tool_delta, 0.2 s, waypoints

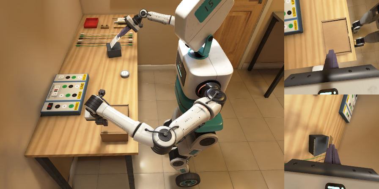R -188 807 1407, -76 62 -18, -60 -78 -15, 0. L -194 836 589, 0 95 31, 100 -1 2, 0. Base. Camera 990, 0 73 69, 100 1 0

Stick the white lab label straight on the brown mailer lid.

R610518514499500502499 L508498504500501500501 B500500500
